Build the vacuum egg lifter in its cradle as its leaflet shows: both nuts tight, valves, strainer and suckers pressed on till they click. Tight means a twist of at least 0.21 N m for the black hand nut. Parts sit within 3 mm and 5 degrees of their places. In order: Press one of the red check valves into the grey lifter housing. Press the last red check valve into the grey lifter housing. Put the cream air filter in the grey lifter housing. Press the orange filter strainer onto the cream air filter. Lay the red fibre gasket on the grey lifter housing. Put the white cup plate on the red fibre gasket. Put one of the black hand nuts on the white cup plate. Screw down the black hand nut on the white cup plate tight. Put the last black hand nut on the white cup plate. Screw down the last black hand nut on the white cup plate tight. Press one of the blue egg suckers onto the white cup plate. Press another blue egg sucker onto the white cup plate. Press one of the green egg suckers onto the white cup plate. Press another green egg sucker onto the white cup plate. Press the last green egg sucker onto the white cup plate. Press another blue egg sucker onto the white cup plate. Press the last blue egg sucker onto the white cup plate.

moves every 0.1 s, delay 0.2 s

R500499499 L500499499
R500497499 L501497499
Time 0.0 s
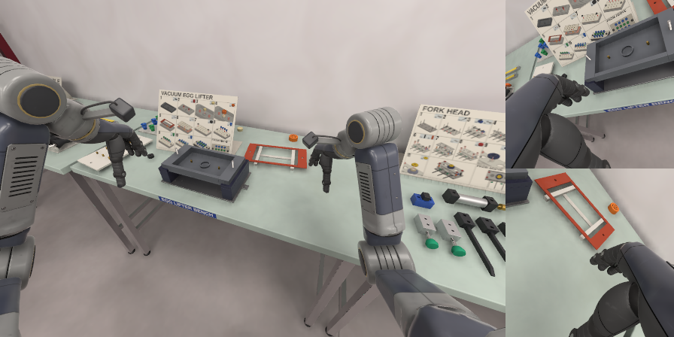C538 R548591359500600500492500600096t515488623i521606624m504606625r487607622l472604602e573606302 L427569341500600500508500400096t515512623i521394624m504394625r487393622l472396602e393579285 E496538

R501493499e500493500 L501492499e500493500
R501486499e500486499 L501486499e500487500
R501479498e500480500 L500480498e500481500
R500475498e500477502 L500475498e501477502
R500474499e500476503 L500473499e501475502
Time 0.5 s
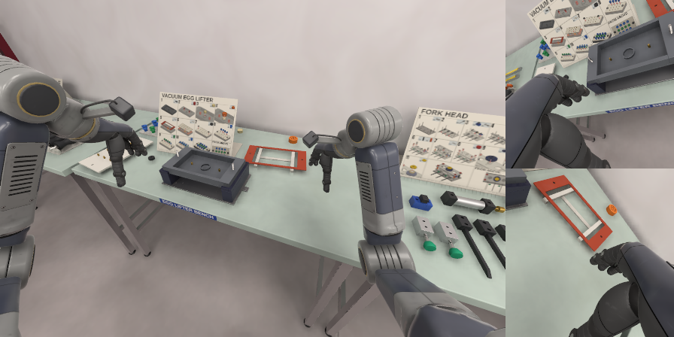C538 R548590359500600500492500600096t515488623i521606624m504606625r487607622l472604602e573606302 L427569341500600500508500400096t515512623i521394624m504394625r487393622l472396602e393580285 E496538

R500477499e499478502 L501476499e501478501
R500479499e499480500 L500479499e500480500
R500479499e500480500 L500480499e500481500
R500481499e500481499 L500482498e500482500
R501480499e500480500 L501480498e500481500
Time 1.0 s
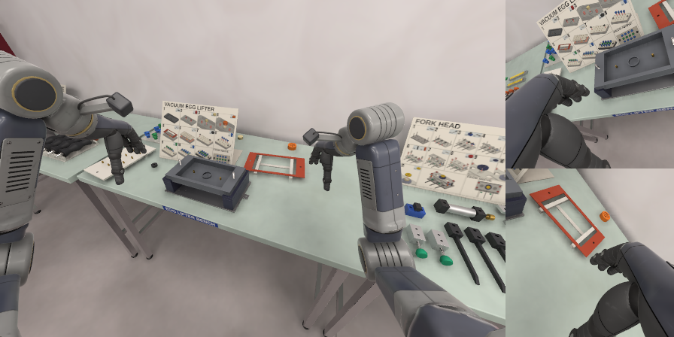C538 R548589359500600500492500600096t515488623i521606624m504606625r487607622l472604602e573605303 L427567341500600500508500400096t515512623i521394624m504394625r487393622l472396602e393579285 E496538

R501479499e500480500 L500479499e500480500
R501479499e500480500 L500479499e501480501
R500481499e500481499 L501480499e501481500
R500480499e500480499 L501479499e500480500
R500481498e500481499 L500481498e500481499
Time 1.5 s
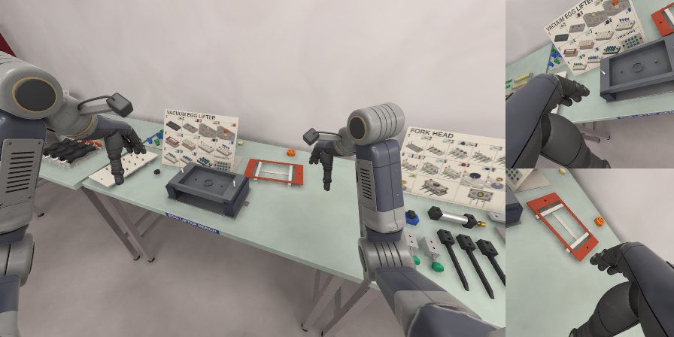C538 R548589359500600500492500600096t515488623i521606624m504606625r487607622l472604602e573605303 L427567341500600500508500400096t515512623i521394624m504394625r487393622l472396602e393579285 E496538

R501485498e500485497 L500486498e500486498
R501492499e500492497 L501493499e500493499
hold
R500500499
hold
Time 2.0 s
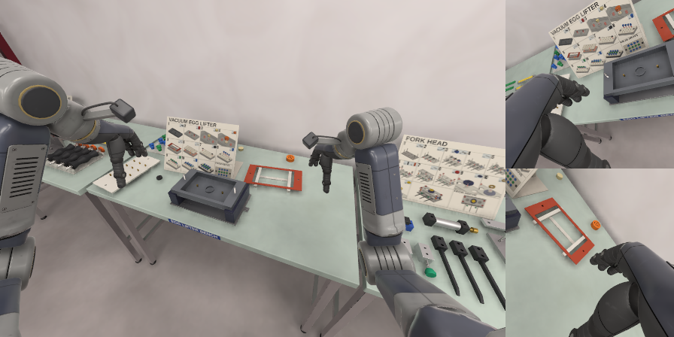C538 R548591359500600500492500600096t515488623i521606624m504606625r487607622l472604602e573606302 L427570341500600500508500400096t515512623i521394624m504394625r487393622l472396602e393580285 E496538

hold
hold
hold
Li501500500r500513502l500503502
Li502500500m501500500r500540494l502524507
Li502500500m502500500r502561468l506556494
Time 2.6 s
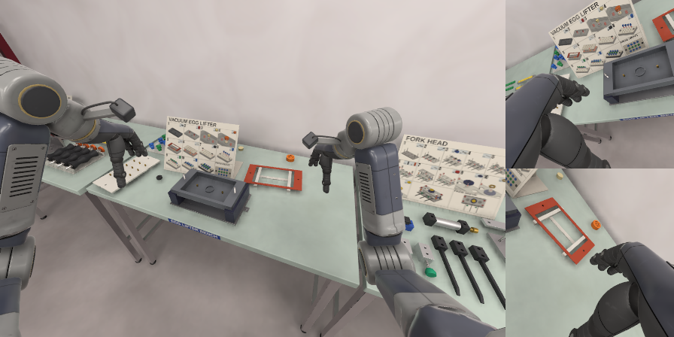C538 R548591359500600500492500600096t515488623i521606624m504606625r487607622l472604602e573606302 L427569341500600500508500400096t515512623i521394624m504394625r487394622l472396602e393580285 E496538

Lr503549450l507560465
L500499498r502522455l504536454
Lr501504477l501507468
Ll500499487
Lr500500498l500499496
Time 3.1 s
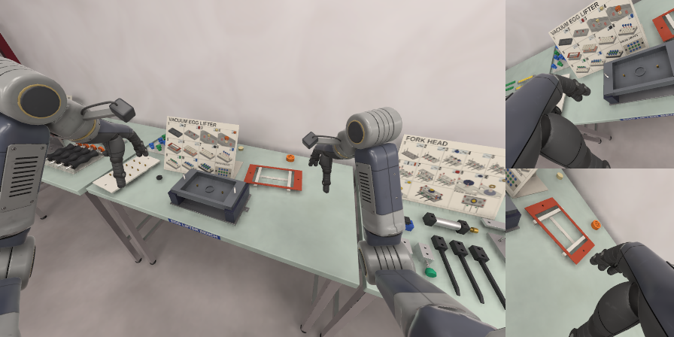C538 R548591359500600500492500600096t515488623i521606624m504606625r487607622l472604602e573606302 L427569341500600500508500400096t515512623i523394624m506394625r490460569l478462565e393580285 E496538

Lr500500498l501500498 B501502499
Ll501500498 B503505496
B505510492
Ll500500499 B508516488
B511521484
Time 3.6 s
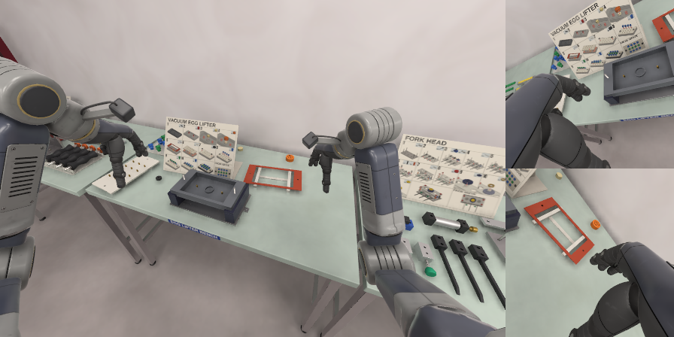C538 R548591359500600500492500600096t515488623i521606624m504606625r487607622l472604602e573606302 L427569341500600500508500400096t515512623i523394624m506394625r490460566l479461560e392580285 E496538

B514526481
B516530478
B518535474
B521539471
B523542468
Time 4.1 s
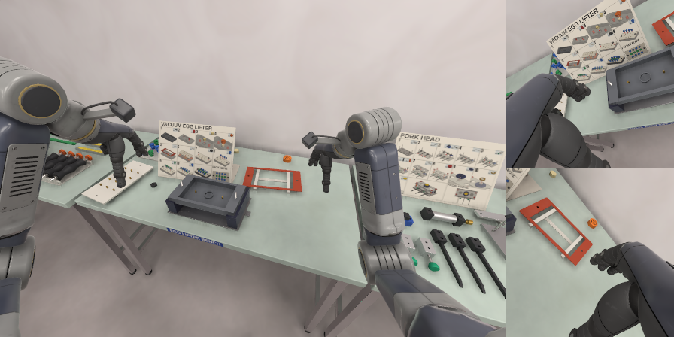C538 R548591359500600500492500600096t515488623i521606624m504606625r487607622l472604602e574606302 L427569341500600500508500400096t515512623i523394624m506394625r490460566l479461560e394580283 E496538

B525545465
B527549463
B529553460
B530556458
B532558456
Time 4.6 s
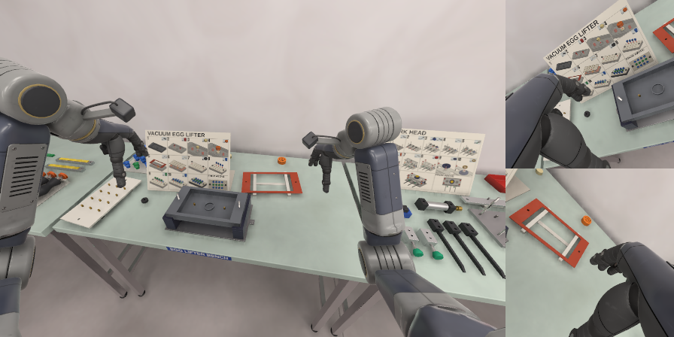C538 R548591359500600500492500600096t515488623i521606624m504606625r487607622l472604602e574606302 L427569341500600500508500400096t515512623i523394624m506394625r490460566l479461560e394580282 E496538

B533559455
B534561453
B535563452
B536564452
B536564452
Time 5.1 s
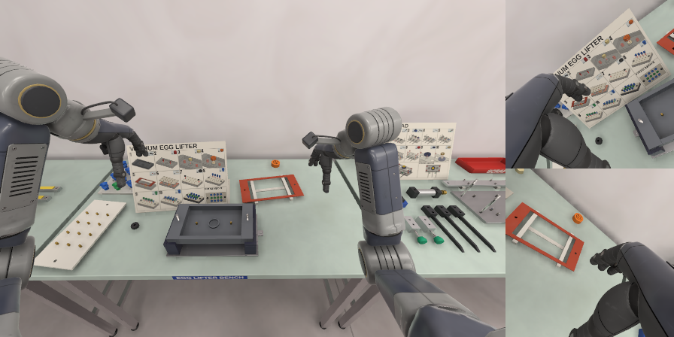C538 R548591359500600500492500600096t515488623i521606624m504606625r487607622l472604602e575606302 L427569341500600500508500400096t515512623i523394624m506394625r490460566l479461560e395580282 E496538

B536564451
B536564451
B536563451
B535562452
B534561454
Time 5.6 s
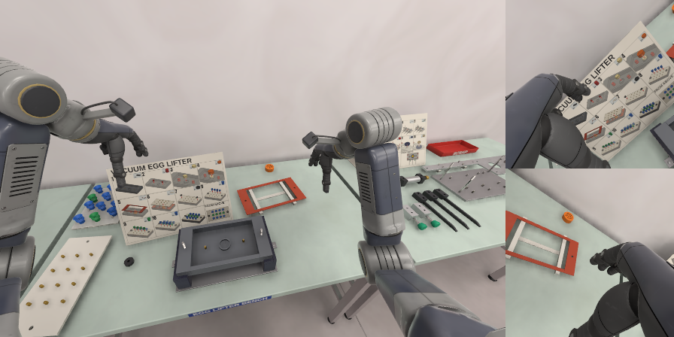C538 R548591359500600500492500600096t515488623i521606624m504606625r487607622l472604602e575606302 L427569341500600500508500400096t515512623i523394624m506394625r490460566l479461560e395580282 E496538

B533560455
B532558456
B531555458
B529552461
B527549463
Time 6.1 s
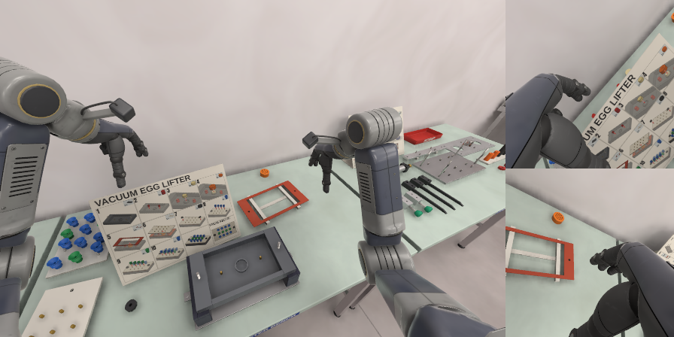C538 R548590359500600500492500600096t515488623i521606624m504606625r487607622l472604602e574606302 L427569341500600500508500400096t515512623i523394624m506394625r490460566l479461560e393580285 E496538

B525545465
B522542468
B520538472
B518534475
B516529478
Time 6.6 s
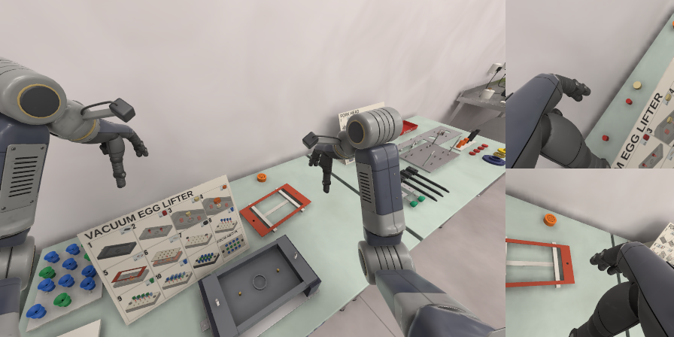C538 R548591359500600500492500600096t515488623i521606624m504606625r487607622l472604602e573606301 L427569341500600500508500400096t515512623i523394624m506394625r490460566l479461560e393579285 E496538

B513525481
B511520485
B508515488
B505510492
B502505496
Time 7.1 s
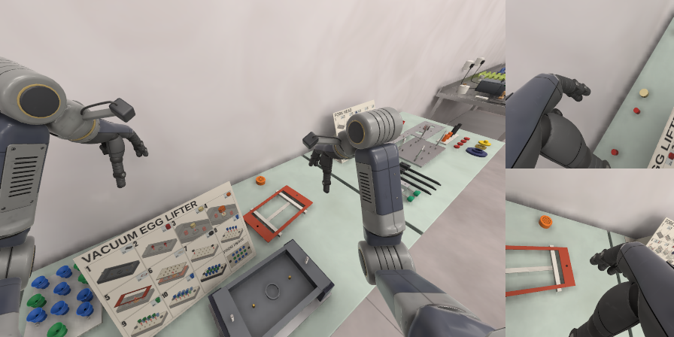C538 R548591359500600500492500600096t515488623i521606624m504606625r487607622l472604602e574606301 L427569341500600500508500400096t515512623i523394624m506394625r490460566l479461560e394579284 E496538

hold
hold
hold
hold
hold
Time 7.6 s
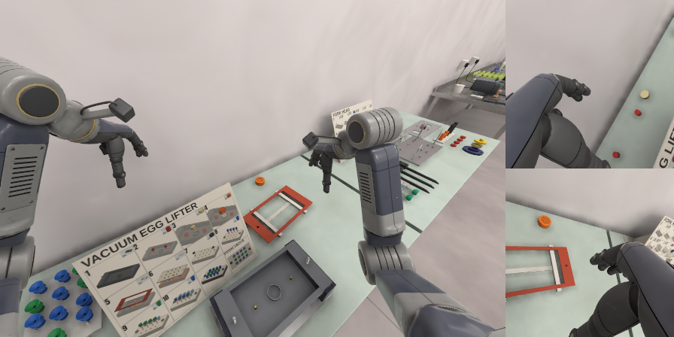C538 R548591359500600500492500600096t515488623i521606624m504606625r487607622l472604602e573606302 L427569341500600500508500400096t515512623i523394624m506394625r490460566l479461560e392579285 E496538

hold
hold
hold
E501503
E505519
E511541
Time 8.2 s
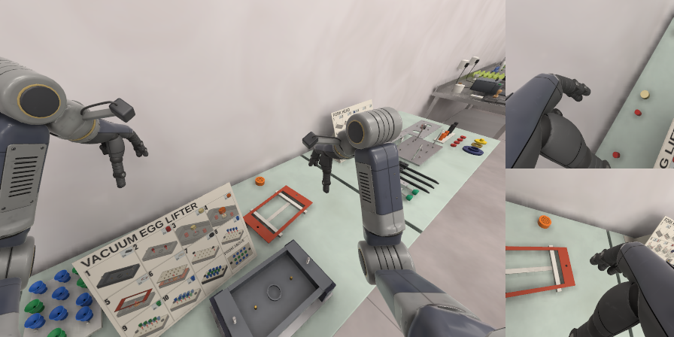C538 R548591359500600500492500600096t515488623i521606624m504606625r487607622l472604602e573606302 L427569341500600500508500400096t515512623i523394624m506394625r490460566l479461560e393580285 E496538

E516555
E514550
hold
hold
hold
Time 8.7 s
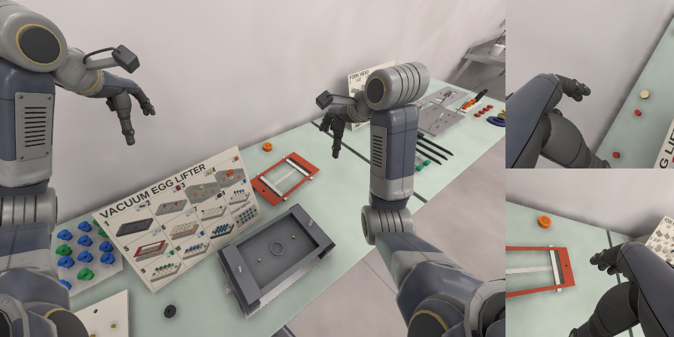C549 R555587359500600500498500600096t515488623i521606624m504606625r487607622l472604602e577602300 L433565347500600500502500400096t515512623i523394624m506394625r490460566l479461560e396576293 E499549

hold
hold
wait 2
L492512501500501500500t500492501i500511501m500508500e490505488
L484526504500503499500t500488501i500515501m500512500e480511474
L479537504500505498500t500487501i501513500m500512500e475514464
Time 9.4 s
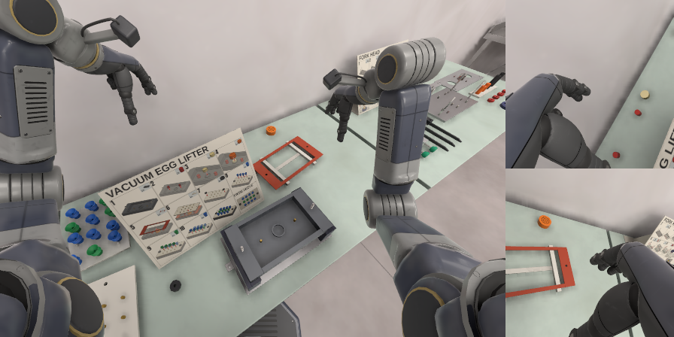C552 R557586359500600500499500600096t515488623i521606624m504606625r487607622l472604602e578601300 L434565349500600500501500400096t515512623i523395624m506394625r490460566l479461560e395575293 E500552

L478543504500506497500t500488500i501511500m500512500e480520463
L479546504500507496500t500487500i500512500m500512500e492530468
L481546504500507496500t500488500i500512500m500512500e501534474
L481547505499507497500t500488500i500505500m500512500
L481547505500508498500t500497500i500505500m500505500
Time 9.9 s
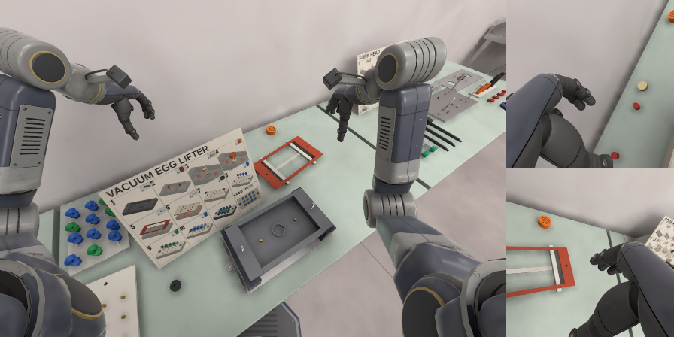C552 R557586359500600500499500600096t515488623i521606624m504606625r487607622l472604602e578601300 L424585352504600499492499400064t515493624i524416625m506413625r490460566l479461560e387585278 E500552

L481547504500508497500t500498500i500503500m500504500
L482547503500507497500t500501500i500501500m500501500
L482546504500507497500t500494499i500502499m500504499r500499499l500500499
L482546504500507497500t500497500i500501500m500501500r500499500l500499500
L482547504499507497500t500496500i500503500m500502500
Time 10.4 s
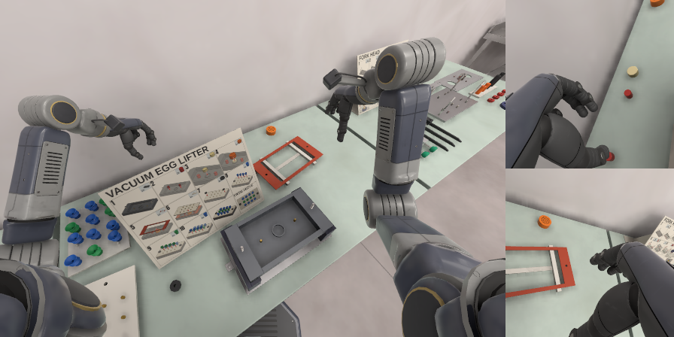C552 R557586359500600500499500600096t515488623i521606624m504606625r487607622l472604602e578601300 L414611354510599497477499403045t515484624i524425625m506424625r490460566l479461560e391601266 E500552

L482547505499507498500t500501500i500499500m500499500l500500501
L482546505500508498500t500501500i500499500
L482545504500507498500
L483540504500504498500
L485531503
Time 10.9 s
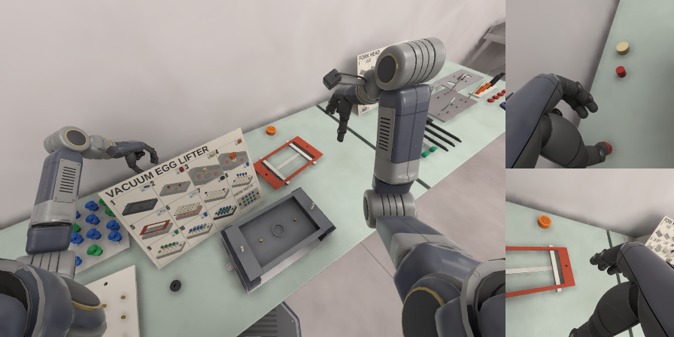C552 R557586359500600500499500600096t515488623i521606624m504606625r487607622l472604602e578601300 L404637357515599493464499407041t515481624i524425625m506425625r490459566l478461560e396608264 E500552

L491517501
L498505500501500501500
L501499499
hold
hold
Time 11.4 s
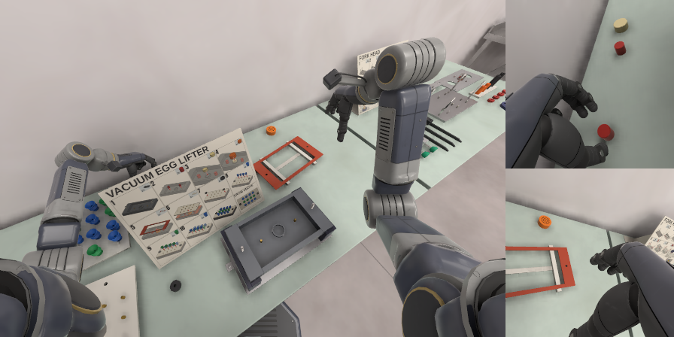C552 R557586359500600500499500600096t515488623i521606624m504606625r487607622l472604602e578601300 L397651359516598493460500408042t515481624i524425625m506424625r490459566l478461560e398609266 E500552

hold
L501498499
hold
L501498498
hold
hold
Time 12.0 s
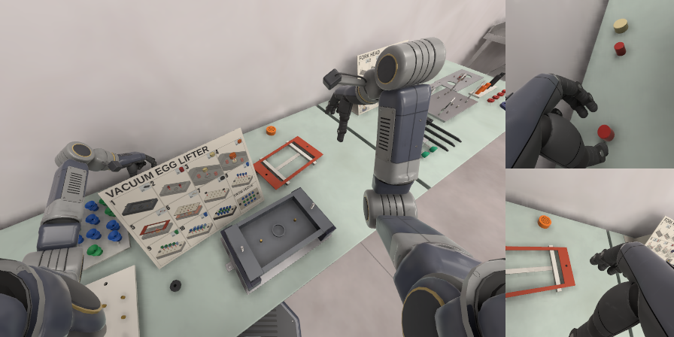C552 R557586359500600500499500600096t515488623i521606624m504606625r487607622l472604602e578601300 L398651359516598493460500408042t515481624i524425625m506424625r490459566l478461560e398609266 E500552

hold
L502510502
L503521504
L503526503
L501525501t500496500i500504500m500503500e503501504
L501516499t500488500i500511500m500511500
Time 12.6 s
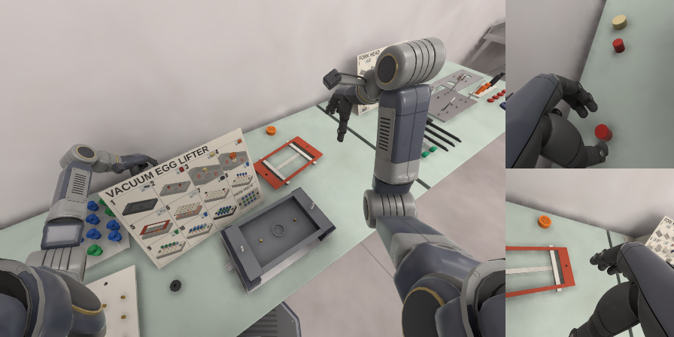C552 R557586359500600500499500600096t515488623i521606624m504606625r487607622l472604602e578601300 L398655360516598493460500408042t515481624i524425625m506424625r490459566l478461560e399609267 E500552

L500505499i500512500m500511500
Lt500489500i500512500m500511500
L501499499t500499500i500501500m500501500
Lt501493498i499503499m500503499r500500498l501500498
Lt502485495i498506497m500505497r500500497
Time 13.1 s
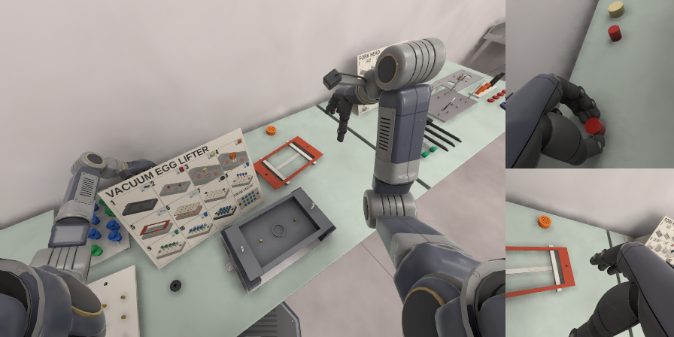C552 R557586359500600500499500600096t515488623i521606624m504606625r487607622l472604602e578601300 L398663360516598493460500408018t515470624i524437626m506436625r490459566l478461560e400610268 E500552

L500496499t502482494i498509497m500508497r500500497l501500497
L499483498t501484495i499509497r500500497
L498468497500501500500t501490497i499508498m500505499r500500497l501500497
L498456495500502500500r500500497
L499450494500504500500r500500497l500500498
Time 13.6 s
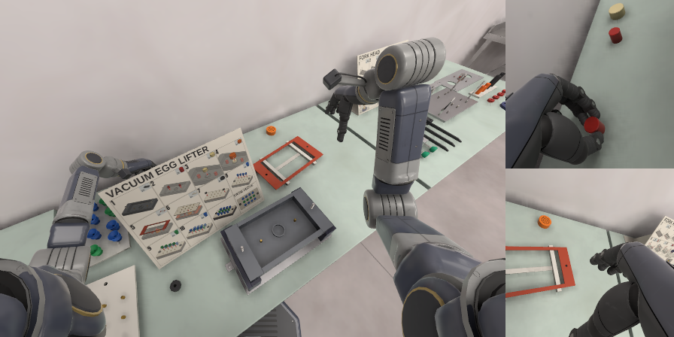C552 R557586359500600500499500600096t515488623i521606624m504606625r487607622l472604602e578601300 L398660360516598493460500408014t515467623i523437625m506438624r490460563l479461557e400610267 E500552

L501447493500505500500t501489497m500505498r500500497l500500498e485483503
L503446491500506500500t501486495i499508497m500506497l500500498e485481503
L506447489500506499500t502484495i499509497m500507497r500499498l500499498e487482504
L509448487499506499500t502483494i499510497
L512449485499506500500l500499499
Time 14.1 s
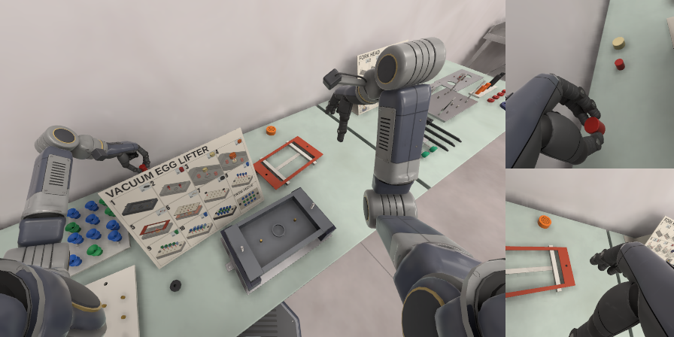C552 R557586359500600500499500600096t515488623i521606624m504606625r487607622l472604602e578601300 L398634357515599492454500411014t515467624i524438625m506438625r490460558l479461553e393603267 E500552

L516450484500506500500r499499499l500499499
L520453481500506500500
L523456479499506500500e492485503
L528459478499506499500t502484495r500498499l500499499e493486503
L532463476500507499500e496490504
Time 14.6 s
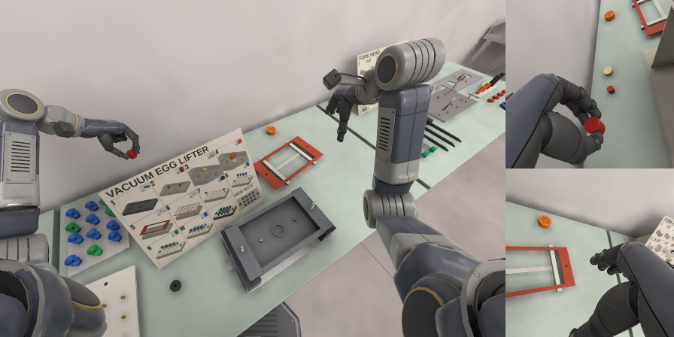C552 R557586359500600500499500600096t515488623i521606624m504606625r487607622l472604602e578601300 L405607349514599491444500417013t515467623i525438625m506438624r490458557l478459551e388595268 E500552

L536468474500507499500e494489501
L539473473500506500500e491484497
L542480472499506500500e489482494
L544486471499506499500e494488498
L546493472500506499500e500498503
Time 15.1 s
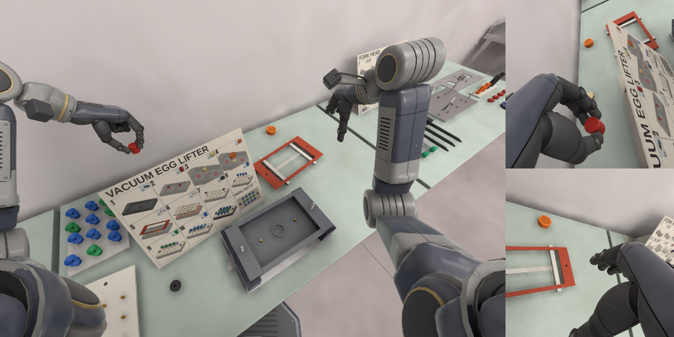C552 R557586359500600500499500600096t515488623i521606624m504606625r487607622l472604602e578601300 L423588336512599489435500424013t515467624i525438625m506438624r490457556l478458550e384588268 E500552

L547499473500506499500e504504506
L547505473500506499500e506507507
L546510474500506499500
L545515475500506499500
L545519476500506500500t503487496i498508497m500506498
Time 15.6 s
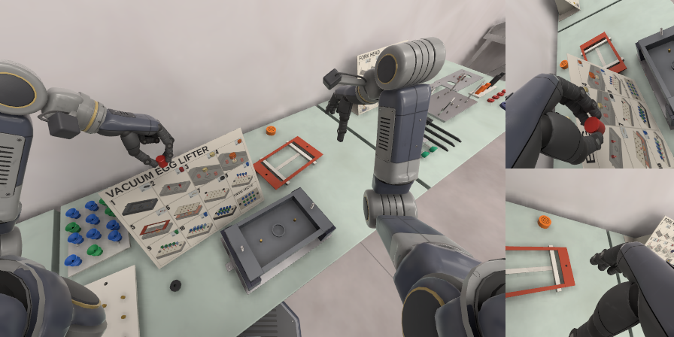C552 R557586359500600500499500600096t515488623i521606624m504606625r487607622l472604602e578601300 L447585322511599487426500432013t515467624i525438625m506438624r490457556l478458550e384586269 E500552

L543523477500506500500t503489497m500505498
L541527479500506499500e513515507
L539530480500506499500t502486496
L538533481500506500500t502484494i498509497m500506497
L537535483500506500500t502483494
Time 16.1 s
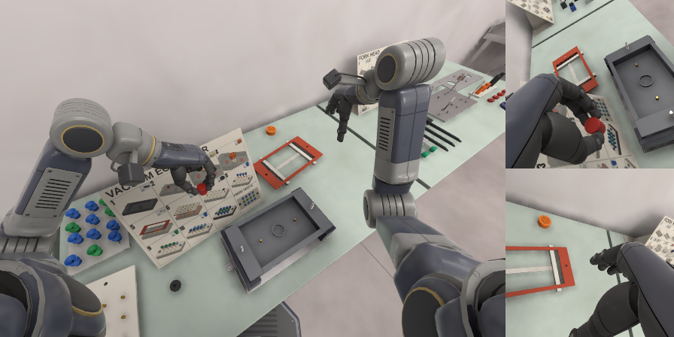C552 R557586359500600500499500600096t515488623i521606624m504606625r487607622l472604602e578601300 L471597310510599486419500441014t516468624i524438625m506439624r490457556l478458550e390594274 E500552

L535537485500506500500
L533539486500506499500i498510497
L531540487501506499500e516520494
L529542488501504500500e515518493
L527543490501502500500e515518491
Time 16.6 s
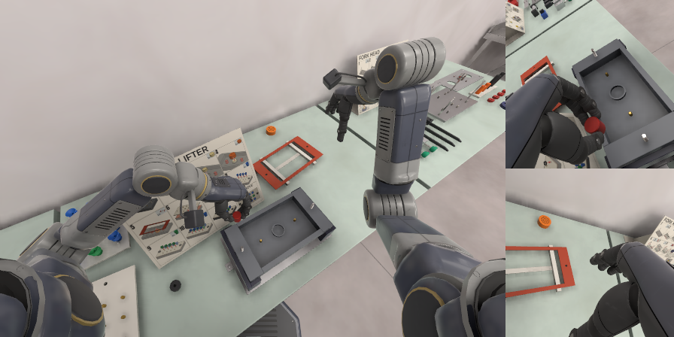C552 R557586359500600500499500600096t515488623i521606624m504606625r487607622l472604602e577601300 L491617301508598484413499451014t516467624i524438625m506439624r490457556l478458550e400605275 E500552

L525541491
L520536493
L511522496500500500500
L503507498
Lt501487496i498509497m500505498
